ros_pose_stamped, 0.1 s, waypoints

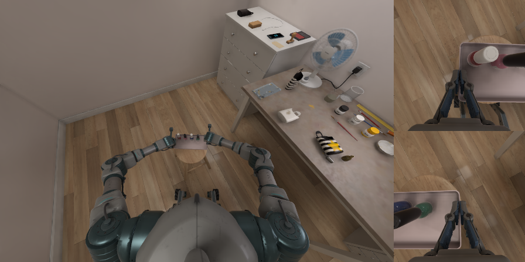R 602 -86 583, 41 1 -91, -3 -100 -2, 2. L 574 183 583, 42 -3 -91, -4 -100 1, 2. Base. Head 0 60. Camera 125 1 1554, 49 0 -87, 0 -100 0
right_pose: {position: {x: 0.6023, y: -0.0857, z: 0.5827}, orientation: {x: -0.978, y: 0.017, z: -0.208, w: 0.007}}
right_gripper: {position: 0.0021}
left_pose: {position: {x: 0.5741, y: 0.1828, z: 0.5832}, orientation: {x: 0.976, y: -0.017, z: 0.215, w: 0.010}}
left_gripper: {position: 0.0021}
base: {forward: 0.0000, left: 0.0000, turn_left: 0.000}
head: {pan: 0.001, tilt: 1.049}

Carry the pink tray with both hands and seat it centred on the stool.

right_pose: {position: {x: 0.6025, y: -0.0810, z: 0.5022}, orientation: {x: -0.978, y: 0.011, z: -0.208, w: 0.006}}
right_gripper: {position: 0.0002}
left_pose: {position: {x: 0.5746, y: 0.1844, z: 0.5045}, orientation: {x: 0.976, y: -0.021, z: 0.215, w: 0.009}}
left_gripper: {position: 0.0000}
base: {forward: 0.0001, left: 0.0001, turn_left: 0.001}
head: {pan: 0.007, tilt: 1.050}
